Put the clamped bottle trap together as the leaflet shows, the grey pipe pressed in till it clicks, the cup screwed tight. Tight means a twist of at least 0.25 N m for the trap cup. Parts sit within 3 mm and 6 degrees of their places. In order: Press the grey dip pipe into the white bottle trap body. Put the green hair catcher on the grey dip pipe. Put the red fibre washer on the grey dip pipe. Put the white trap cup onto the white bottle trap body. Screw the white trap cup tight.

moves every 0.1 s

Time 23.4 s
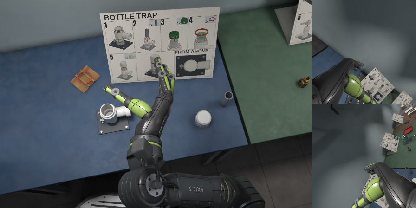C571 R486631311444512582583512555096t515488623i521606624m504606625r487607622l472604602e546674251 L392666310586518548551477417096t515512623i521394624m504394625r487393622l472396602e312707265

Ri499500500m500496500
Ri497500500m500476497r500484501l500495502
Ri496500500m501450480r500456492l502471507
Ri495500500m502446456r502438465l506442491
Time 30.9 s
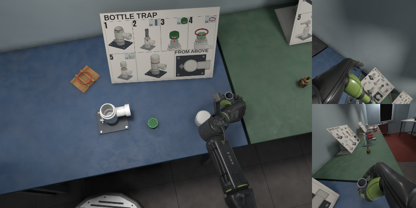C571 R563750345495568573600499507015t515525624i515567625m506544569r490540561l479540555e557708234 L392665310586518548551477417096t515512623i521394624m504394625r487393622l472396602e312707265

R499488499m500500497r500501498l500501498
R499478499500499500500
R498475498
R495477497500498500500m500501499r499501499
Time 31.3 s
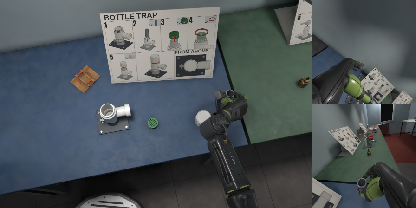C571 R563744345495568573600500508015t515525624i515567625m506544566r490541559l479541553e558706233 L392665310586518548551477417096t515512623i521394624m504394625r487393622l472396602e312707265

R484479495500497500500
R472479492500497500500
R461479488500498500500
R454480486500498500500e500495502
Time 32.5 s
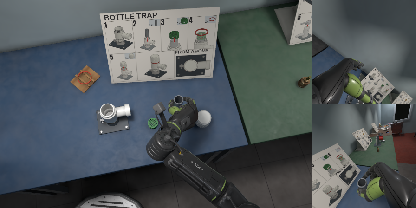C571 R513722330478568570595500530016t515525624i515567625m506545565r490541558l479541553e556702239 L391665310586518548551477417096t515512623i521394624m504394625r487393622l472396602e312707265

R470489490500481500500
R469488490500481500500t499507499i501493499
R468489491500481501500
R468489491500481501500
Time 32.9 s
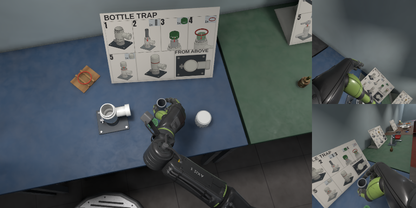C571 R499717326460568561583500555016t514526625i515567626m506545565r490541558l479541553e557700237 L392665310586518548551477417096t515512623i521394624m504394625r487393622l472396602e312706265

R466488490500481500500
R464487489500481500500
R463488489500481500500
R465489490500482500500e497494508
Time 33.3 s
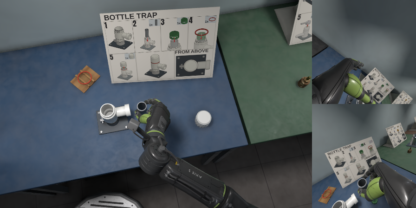C571 R483713321444568547565500576016t514526625i515567626m506545565r490541558l479541553e556699239 L392665310586518548551477417096t515512623i521394624m504394625r487393622l472396602e312706265

R470492492500483500500
R476494494500484501500
R483496495500487501500t502507498
R489498496500490500500
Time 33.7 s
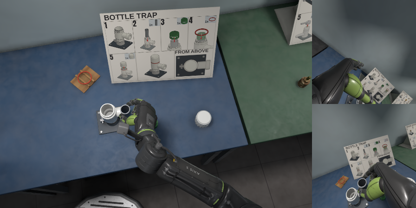C571 R473710318435568535547500588016t514526625i515567626m506545565r490541558l479541553e555698241 L391665310586518548551477417096t515512623i521394624m504394625r487393622l472396602e312707265

R494499497
hold
hold
hold
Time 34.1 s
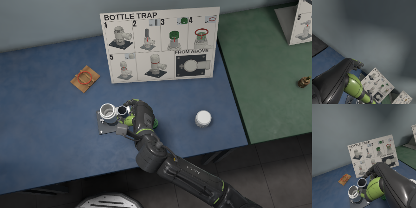C571 R470710317434568530542500591015t515526624i515567626m506545565r490541558l479541553e555698241 L392665310586518548551477417096t515512623i521394624m504394625r487393622l472396602e312707265

hold
hold
hold
R500500499
hold
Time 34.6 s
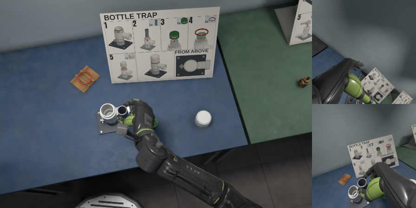C571 R470711317434568530542500591015t515526624i515567626m506545565r490541558l479541553e555698241 L392665310586518548551477417096t515512623i521394624m504394625r487393622l472396602e312707265

hold
hold
R490499505501499500500
R478500512
R470500516501500499500
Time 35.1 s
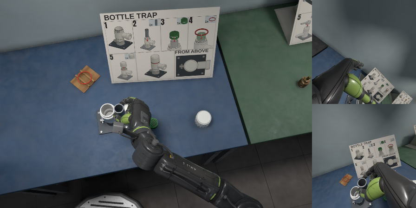C571 R466711320433568530541500591015t515526624i515567626m506545565r490541558l479541553e553699246 L392665310586518548551477417096t515512623i521394624m504394625r487393622l472396602e312707265

R468500517502501499500
R472502515t500506499
R479507510501500499500e485502520
R488515505
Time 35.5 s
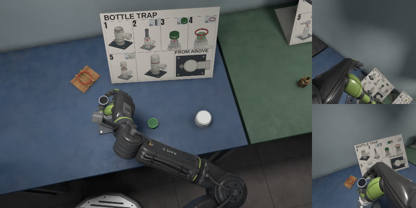C571 R454713327434568532541497591016t515526624i515567626m506545565r490541558l479541553e544700259 L391666310586518548551476417096t515512623i521394624m504394625r487393622l472396602e312707265

R495524502
R499533500
R500536499
R501530500
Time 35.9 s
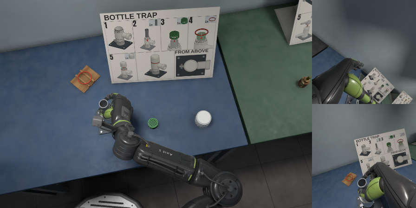C571 R453726327434568532541497591016t515525624i515567626m506545565r490541558l479541553e543707259 L391665310586518548551477417096t515512623i521394624m504394625r487393622l472396602e312707265

R501523499e500509497
R501512499
hold
hold
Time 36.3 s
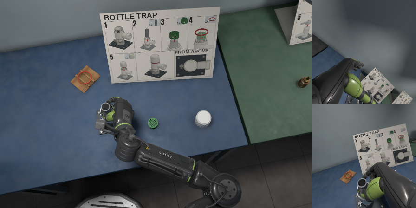C571 R453732327434568532541497591016t515525624i515567626m506545565r490541558l479541553e544710258 L391665310586518548551477417096t515512623i521394624m504394625r487393622l472396602e312707265

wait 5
R501498499
hold
hold
R500499499
Rt501510498i502489497m500500501
Rt502523493i504477492r500500501
Rt504536485i507465484r500501500
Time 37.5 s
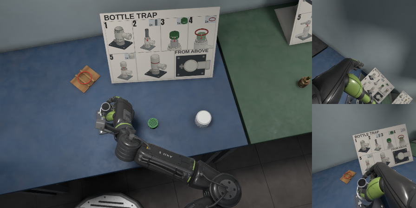C571 R453732327434568532541497591014t515526624i515566625m506545566r490541559l479541553e544710258 L391665310586518548551477417096t515512623i521394624m504394625r487393622l472396602e312707265

Rt504540482i507462481m500500499r500501499l500500499
Rt505540482i508461480m500500498r500501498
R500503499r500501498l500501498
R500508499t504539482m500500498
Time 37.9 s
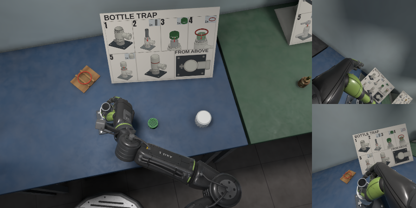C571 R453733327434568532541497591013t515527624i515566625m506545564r490542557l478541552e544710258 L391665310586518548551477417096t515512623i521394624m504394625r487393622l472396602e312707265

R501510499r500501499
R501509499
R501509499
R501512499
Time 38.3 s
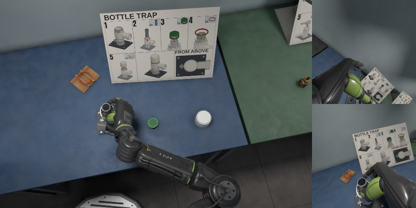C571 R453735327434568532541496591013t517528624i515567625m506545563r490543556l478542551e544712257 L391665309586518548551477417096t515512623i521394624m504394625r487393622l472396602e312707265

R501514500
R501515499
R500516501498501499500
R500517501
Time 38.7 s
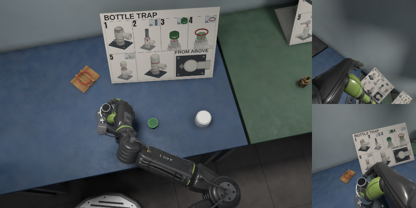C571 R453736327433567533541495591013t519528624i516566625m506545563r490543556l478542551e544713256 L391665309586518548551477417096t515512623i521394624m504394625r487393622l472396602e312707265

hold
R500516501
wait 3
R500514501
R500512501
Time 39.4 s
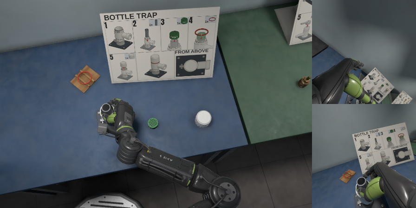C571 R453736327434567533541495591013t520528624i515566625m506545563r490543556l478542551e544713256 L391665309586518548551477417096t515512623i521394624m504394625r487393622l472396602e312707265

R500510501
R500508501
R500507501
R500505501
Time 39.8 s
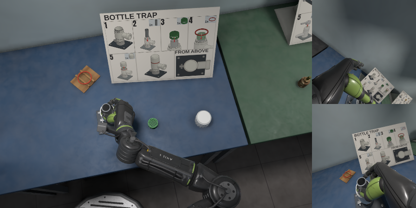C571 R453736327434567533541496591013t519527624i515566625m506545563r490543556l478542551e544713256 L391665309586518548551477417096t515512623i521394624m504394625r487393622l472396602e312707265

R500503501t501539482
R500501501
R500500501
R500499501
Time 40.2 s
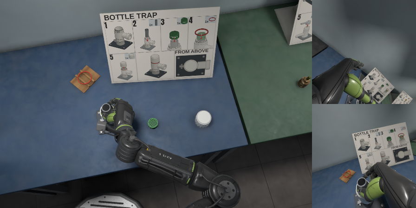C571 R453735327434568532541497591013t518527624i515566625m506545563r490543556l478542551e544712257 L391665310586518548551477417096t515512623i521394624m504394625r487393622l472396602e312707265

R500498501
R500499500
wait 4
Rt504540482
Rt503531488i506470487
Rt501511497i502489497
Rt500499500i500501500
Rt500497500i500503500
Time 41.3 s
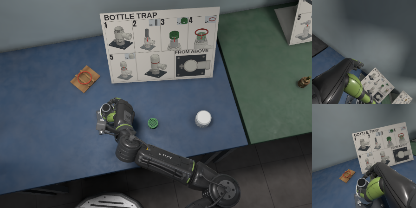C571 R453735327434568532541497591016t518525624i515567625m506545563r490543556l478542551e543712257 L391665310586518548551477417096t515512623i521394624m504394625r487393622l472396602e312707265

Rt500496500i500505500
Rt499490500i500512500m500499505r500498503l501498502
Rt498490500i500508500m500498507r500499503l500499503
Rt498495500m500498507r500498506l501498506
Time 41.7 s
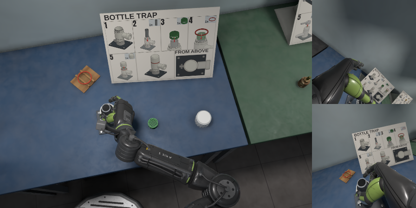C571 R453735328434568532541497591030t516515624i515577625m506543568r490542559l478540553e543712257 L391665310586518548551477417096t515512623i521394624m504394625r487393622l472396602e312707265

Rt498500500m500500506r500499504l500500504
Rt499502500m500501504l500500502
Rm500501503r500500502l500500502
Rr500500502
Rr500500502
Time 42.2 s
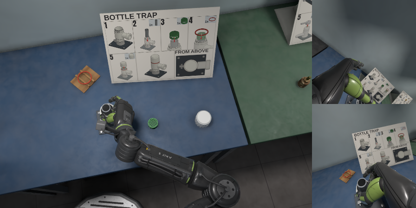C571 R453735328434568532541497591029t515516624i515577625m506543574r490541564l478540558e543712257 L391665310586518548551477417096t515512623i521394624m504394625r487393622l472396602e312707265

R502498499t500494500i500506500r500500502l500500501
R508490495t500485500i500515500
R516481491
R523480489500501500500l501499501
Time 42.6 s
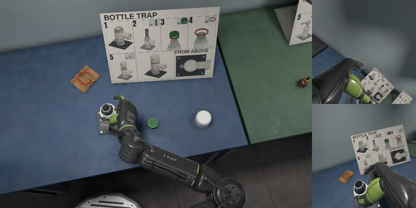C571 R457730325435568532542497591049t515503624i515591625m506543574r490541566l478540559e546710254 L391665310586518548551477417096t515512623i521394624m504394625r487393622l472396602e312707265

R526484488500502500500
R523492489499508500500
R519498491498514499500
R518504492498517499500
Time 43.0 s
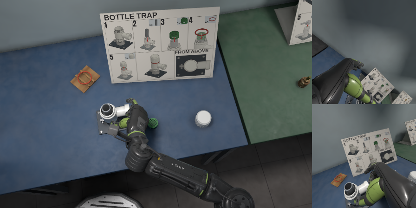C571 R467728322440569540554498584052t515501624i515592625m506543574r490541566l479539560e551707248 L392665310586518548551477417096t515512623i521394624m504394625r487393622l472396602e312707265

R518508492498518499500
R519511492498518499500e498501503
R520512492498518499500
R520512492498519499500
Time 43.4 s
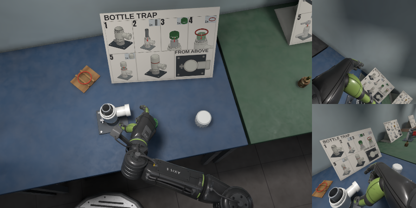C571 R476733319454571553575500566052t515501624i515592625m506543574r490541566l479539560e550708249 L391665310586518548551477417096t515512623i521394624m504394625r487393622l472396602e312707265

R521514492498518499500
R530519491499512499500
R539525488499507499500
R541527487
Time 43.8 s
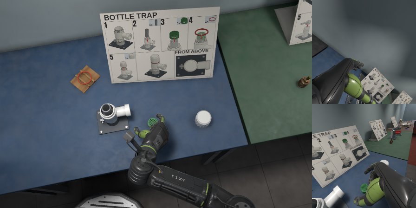C571 R488741316463573558584500554052t515501624i515592625m506543574r490541566l479539560e553711242 L391666310586518548551476417096t515512623i521394624m504394625r487393622l472396602e312707266

R536525489500502500500
R525522493500503500500
R513518496
R505510498
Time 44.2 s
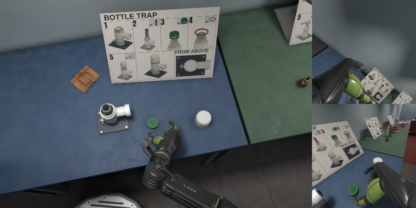C571 R500752313465573559586500551052t515501624i515592625m506543574r490541566l479539560e558711230 L392665310586518548551477417096t515512623i521394624m504394625r487393622l472396602e312707265

R501503499
hold
hold
hold
R494510505500501499500t500512500i500488500e495506512
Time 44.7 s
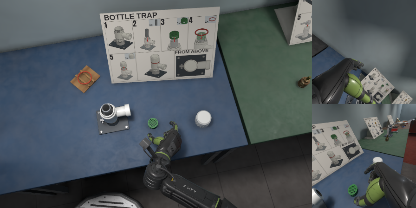C571 R500752313465573559586500551051t515501624i515592625m506543574r490541566l479539560e558711230 L392665310586518548551477417096t515512623i521394624m504394625r487393622l472396602e312707266

R489521511t501511501i501489501m500500499l500500499e490512521
R486528516t500503500i500496500m500500501l500501500
R486529519t500503500i500497500m500500501
R488524516
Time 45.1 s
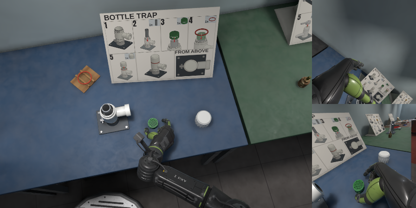C571 R494764321466573559586500550037t515510625i515582625m506543575r490541566l479540560e553718239 L391666310586518548551477417096t515512623i521394624m504394625r487393622l472396602e312707265

R492516511
R496507505t500508499i501491499m500500499
Rt501522497i502478496m500500497r500500497l500500498
Rt500499500i500502500m499500500r500499500l500499500
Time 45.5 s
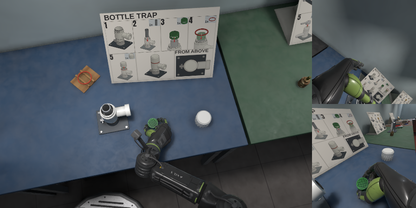C571 R492768323466573559586500550021t516521624i516570624m506543573r490541564l479540559e550721242 L391665310586518548551477417096t515512623i521394624m504394625r487393622l472396602e312707265

Ri499510501m500500501
Rt499491500i499511501r500500502
Rt500496500i500504500
Rt500499500
Rt500501500i500499500
Rt500508500i500494500
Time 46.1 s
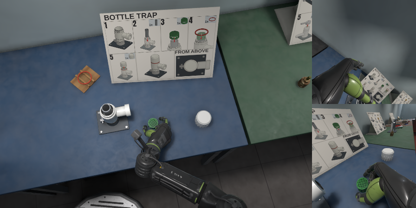C571 R492768323466573559586500550035t515512624i515581625m506543574r490540566l479539560e550721242 L391665310586518548551477417096t515512623i521394624m504394625r487393622l472396602e312707265

Rt500513500i500488500
R501499498i500488500
Rt500503500i500497500m500500499r500500499
R500499498t501505499i501495499m500500497r500500497l501501498
